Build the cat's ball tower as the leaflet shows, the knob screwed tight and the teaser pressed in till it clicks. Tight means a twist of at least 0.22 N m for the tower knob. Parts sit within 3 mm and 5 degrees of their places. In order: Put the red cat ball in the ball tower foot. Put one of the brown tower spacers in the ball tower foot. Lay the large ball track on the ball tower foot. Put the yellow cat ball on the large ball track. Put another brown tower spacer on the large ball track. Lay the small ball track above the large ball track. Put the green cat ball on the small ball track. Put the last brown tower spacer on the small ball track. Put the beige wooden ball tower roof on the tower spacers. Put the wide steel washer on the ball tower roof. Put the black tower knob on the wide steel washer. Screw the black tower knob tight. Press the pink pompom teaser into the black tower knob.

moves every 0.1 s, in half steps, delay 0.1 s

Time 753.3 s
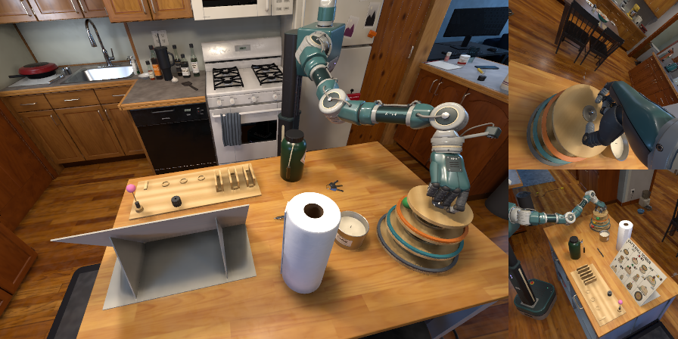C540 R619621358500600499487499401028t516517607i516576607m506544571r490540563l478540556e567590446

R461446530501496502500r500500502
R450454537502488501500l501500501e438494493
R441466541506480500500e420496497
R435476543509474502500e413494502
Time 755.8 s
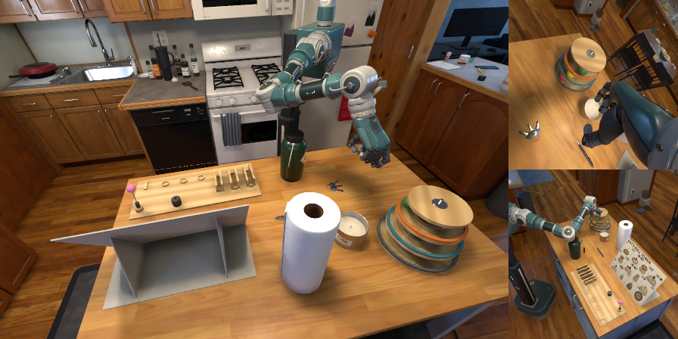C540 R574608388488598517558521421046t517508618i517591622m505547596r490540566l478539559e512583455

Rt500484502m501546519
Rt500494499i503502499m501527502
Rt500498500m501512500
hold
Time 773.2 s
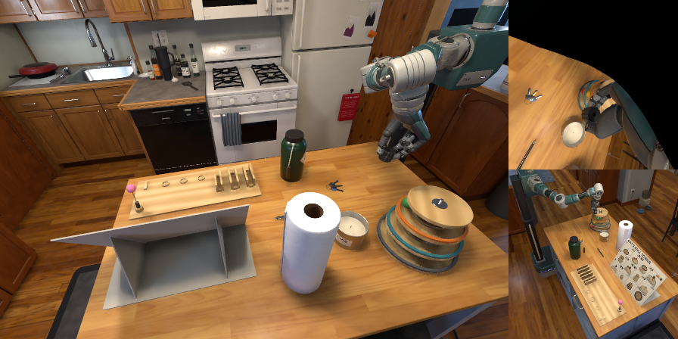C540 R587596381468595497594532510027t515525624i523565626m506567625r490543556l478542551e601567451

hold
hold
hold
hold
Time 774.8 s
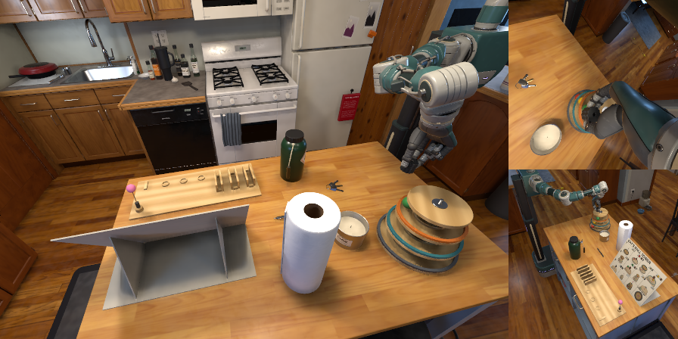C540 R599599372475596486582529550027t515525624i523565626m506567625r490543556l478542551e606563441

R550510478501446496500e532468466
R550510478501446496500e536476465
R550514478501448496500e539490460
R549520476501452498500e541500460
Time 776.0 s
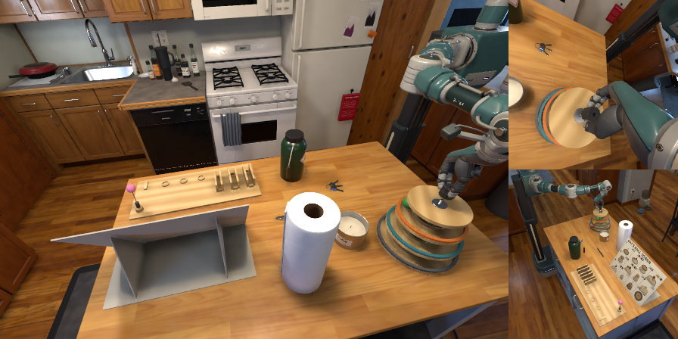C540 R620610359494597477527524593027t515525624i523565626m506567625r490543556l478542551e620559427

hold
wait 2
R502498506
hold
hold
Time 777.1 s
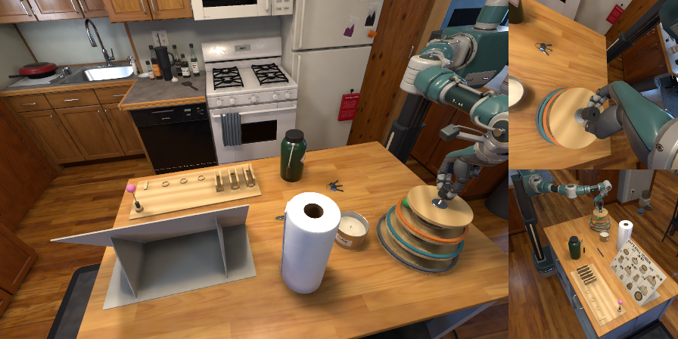C540 R619611359494597477527523594027t515525624i524565626m506567625r490543556l478542551e621559426

R498502501
hold
hold
hold
hold
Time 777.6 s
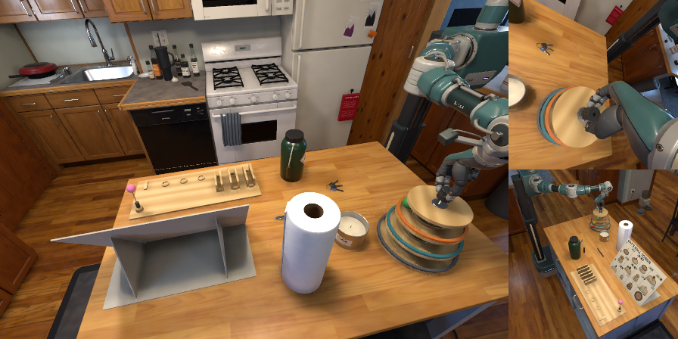C540 R618611358495597478527522594027t514525624i524565626m506567625r490543556l478542551e622560425

R501502504
R501506504
R502510506
R504512505
R502512506
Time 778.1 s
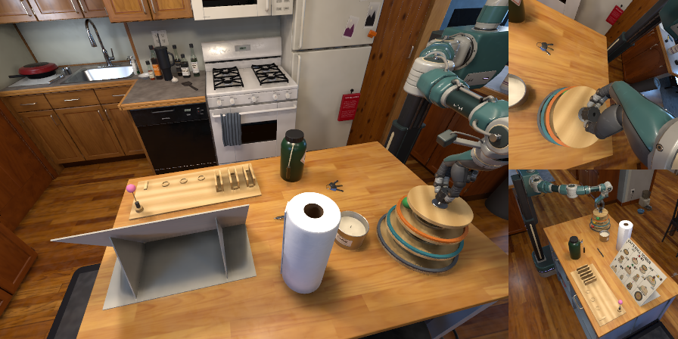C540 R618613358495597478527522594027t514525624i524565626m506567625r490543556l478542551e622561425

R503510503t503521494
R503506503
hold
hold
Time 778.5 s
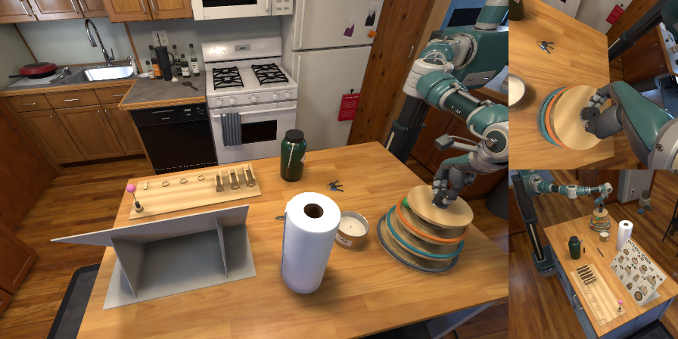C540 R618615358495597478527522594027t515524624i524565626m506567625r490543556l478542551e622561425

R504500505500524500500t502519495m500490497
R505500505500552500500t502517496i499492498m500491497
R507500502500584500500
R509500502500606500500t502516496m499492497
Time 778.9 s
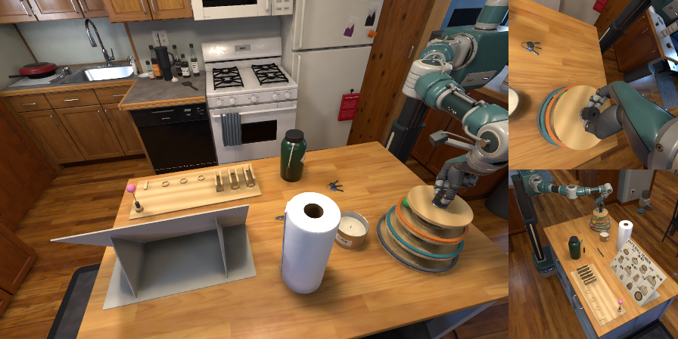C540 R618615358490597480548522585027t515524624i524565626m507567625r490543556l478542551e622562425

R508498500500620500500t502515496i499493498
R508498498500624500500
R507498496500624500500
R505496496500622500500t502514497
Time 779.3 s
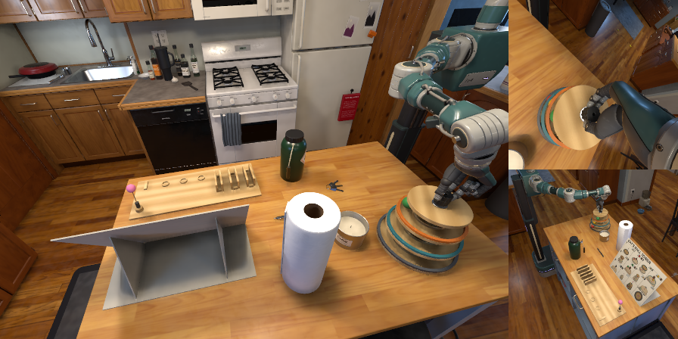C540 R619616358478597494595523522027t516524624i524565626m506567625r490543556l478542551e615564431

R505496495499622498500m500493498
R503496495499622498500
R501496496500620500500
R501496496500614500500
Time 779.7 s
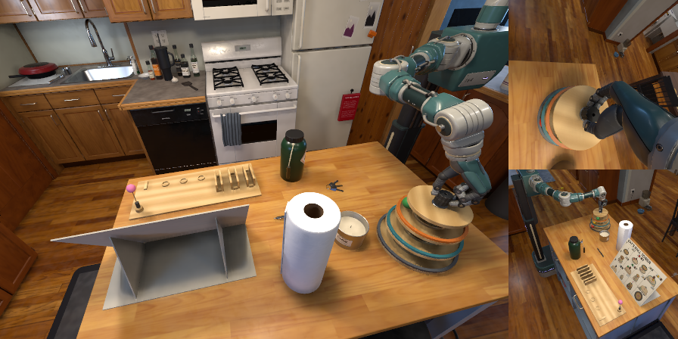C540 R619616357481597513579523443027t516524624i524565626m506567625r490543556l478542551e604566443

R499496496500612500500
R498496499500612500500
R498498499500612500500
R496498499500612500500
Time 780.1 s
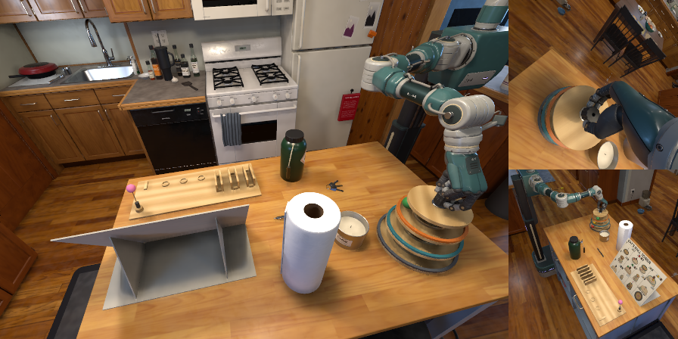C540 R619616357495597522515523404027t516524624i524565626m506566625r490543556l478542551e600565450

R494498502502614499500
R495498504502618499500
R495498504502622499500
R495500505502624501500
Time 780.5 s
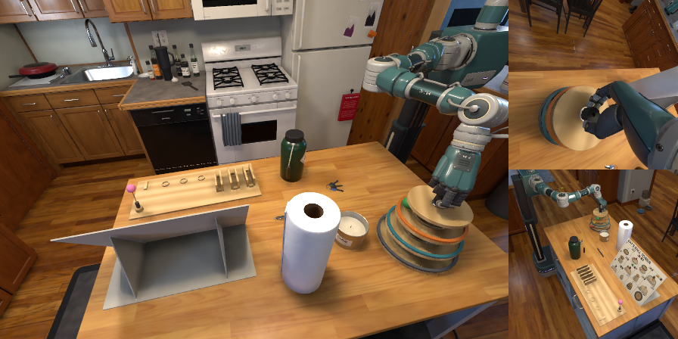C540 R618616357513597518441522423027t516523624i524564625m506566625r490543556l478542551e601565449

R496500507502624501500
R496500509504624501500
R497500511504624499500
R499500511504624499500
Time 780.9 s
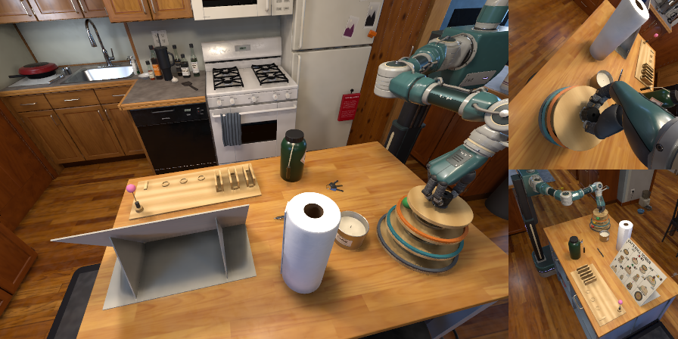C540 R618616357522597502403522495027t515523624i524564625m506566625r490543556l478542551e607566440

R501500512504624499500
R503502512504624499500
R505502511504614499500e539468462
R505500509504590499500
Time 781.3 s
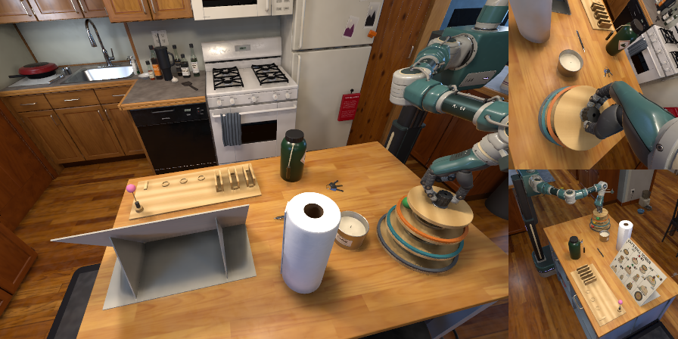C540 R618616358516597484433523570027t514523624i524564625m506567625r490543556l478542551e616569431

R504498507502560499500
R504502507501530498500
Re509478495
R502500506
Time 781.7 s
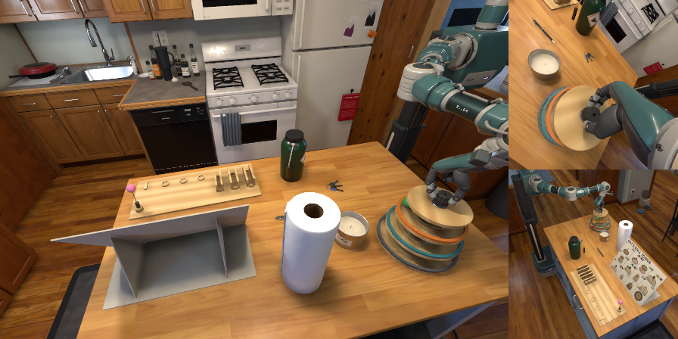C540 R618615358509597479462523590027t514523624i524564625m506566625r490543556l478542551e619565427

Re507476494
Rt504516496i498495499
hold
Rt502509498i499497499m500497499
Rt499501500i501499500m500499500
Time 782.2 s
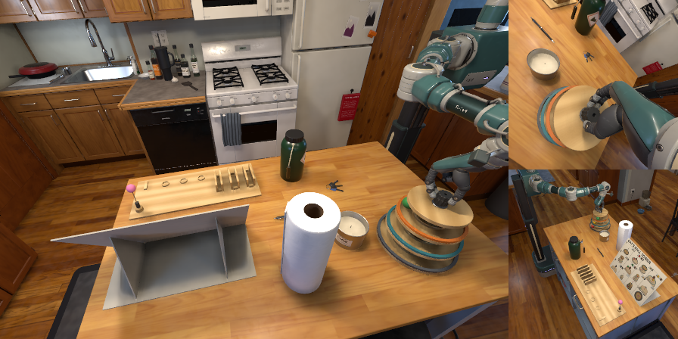C540 R618615358510597480462523590027t515523624i523564626m506566625r490543556l478542551e619565427

Rt499499500i501500500m500501500
Rt499499500i501501500m500502500
Rt500499500i500503500m500503500
Rt500498500i500503500m500503500
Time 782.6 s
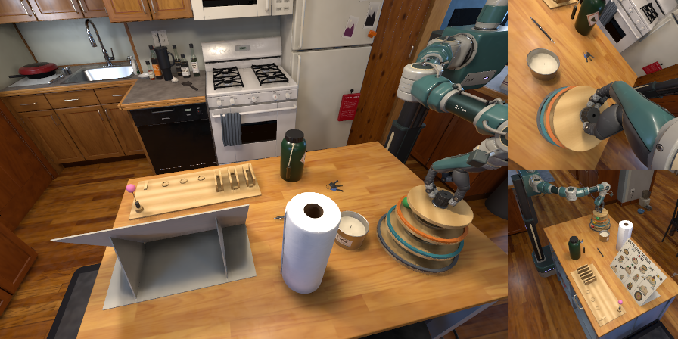C540 R618616358510597480462522590031t515521625i524565626m506568625r490543556l478542551e619565427

R503498503500488500500t500493500i500511500m500508500r500499502l500499501
R503496503498468499500t500494500r500498506l500498505
R501492502493438498500t500497500i499507500r500498504l500499504
R499490502490406494500t500501500r500497504l501498504
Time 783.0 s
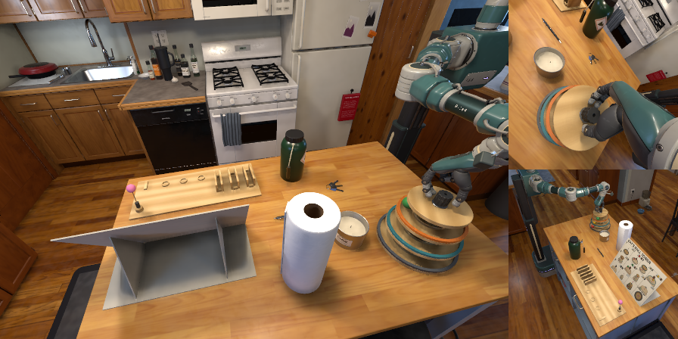C540 R618615358515597481444524579046t515515625i524576626m506576625r490541560l478540554e616564430

R500490500489384491500r500498504l501499504e452490545
R501492498491378490500t500502500l501499504e457490545
R503494495493376491500l500501503e464494541
R503498495496374495500r500500502l500500502
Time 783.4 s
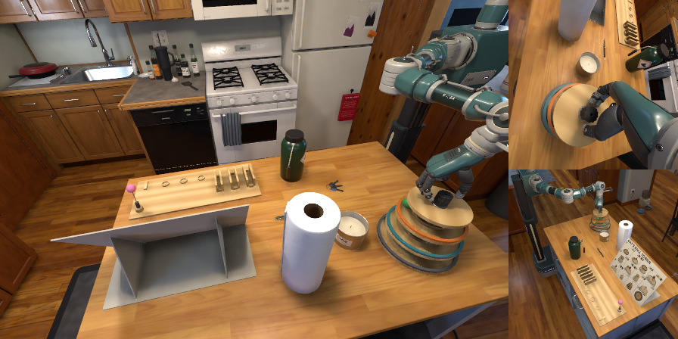C540 R618614358531595494407531521045t515517625i523576626m506576625r490539564l479539558e609563437

R505498495498374499500
R505498496498376501500r500501501
R508496498498376501500r500501501
R508496500498376501500e486500516
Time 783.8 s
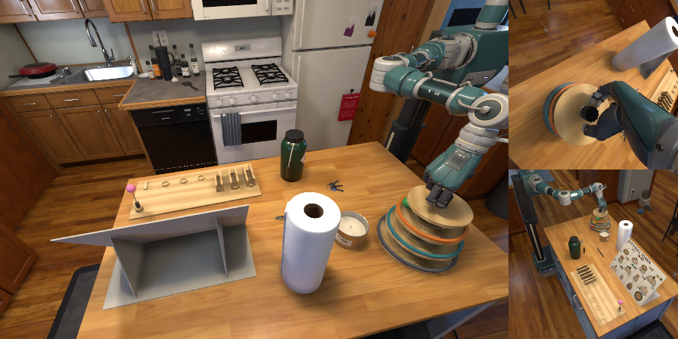C540 R618614357526594521425533442044t515517625i523576626m506576625r490540565l478539560e604563444

R508498500498376501500e490498509
R509498502498376501500e499500502
R511498501498374499500e504504493
R509498504498374499500
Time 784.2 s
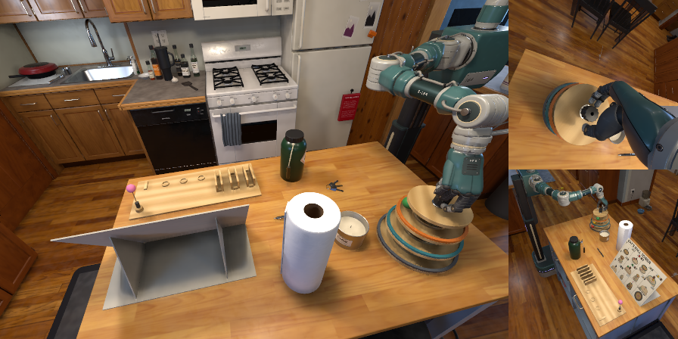C540 R619614357500594533497533406044t515517625i523576626m506576625r490540566l478539560e602563446

R508498506498376499500
R508498508498376501500
R507498510498374501500
R507500510498374501500
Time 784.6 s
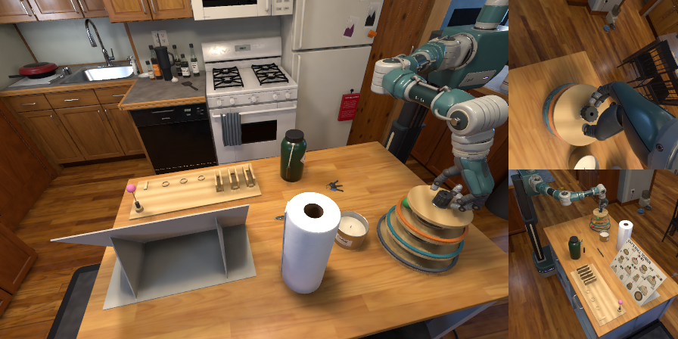C540 R619614357475594522571533437044t515517625i523576626m506576625r490540566l478539560e605565442

R503500512498374501500e534498457
R503500510498374501500e537494461
R501498510498374501500e537494461
R499498511500376500500e536498465
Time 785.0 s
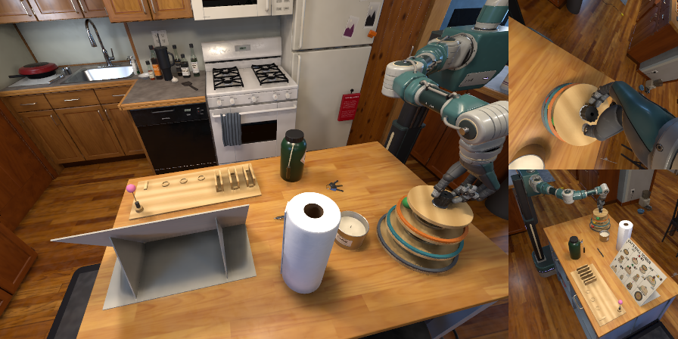C540 R619614358469594490591533525044t515517625i523576626m506576625r490540566l478539560e612564434

R497498511500376500500e530498473
R496502509498374501500e521496478
R496504507498386501500
R495502505501410502500
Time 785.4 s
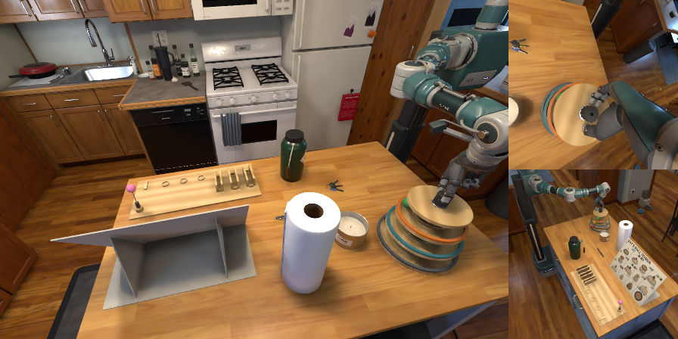C540 R619615358484594471548533581044t515517625i523576626m506576625r490540566l478539560e615564431

R497500505501442502500
R501500504501472502500
hold
R503498503500500500500
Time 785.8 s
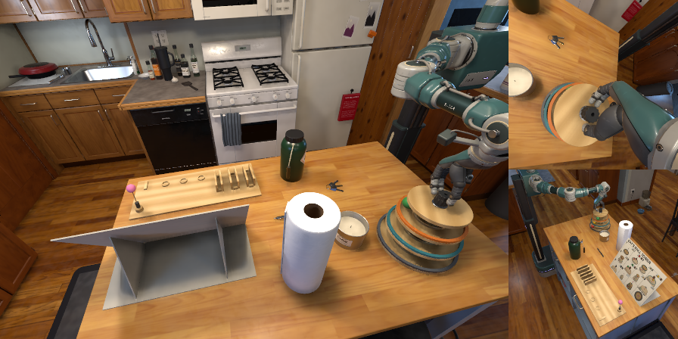C540 R619615358495595468516532593044t515517625i523576626m506576625r490540566l478539560e616564430

hold
Rt500506500i500494500m500495500
hold
Rm500495500
Rt500502500i500494500m500495500
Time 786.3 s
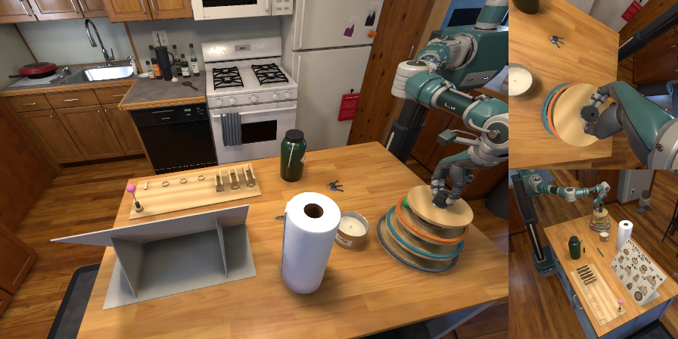C540 R619615358495595468517532593035t515521625i523571626m506572625r490540566l478539560e616564430

Rt500500499i500494500m500495500
Ri500494500m500495500
Rt500502500i500498500m501500500
Rt501509499i500497499m500498499r500500499l500500499
R502498501500510500500t501515498i499494498m500496498r500500497l501500497
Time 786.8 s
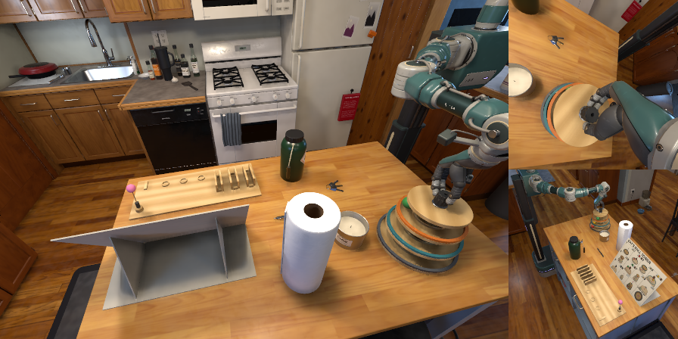C540 R619615358495595468517532593032t515520624i524567626m506568626r490540566l478539560e616564430

R502498501500532500500t501517496i499492497m500494497
R505498503500562500500m500493498r500500497l501501497
R509498502500592500500t502515497i499491498m500492498r500500497l501501497
R508498500500614500500t503514497e493502504
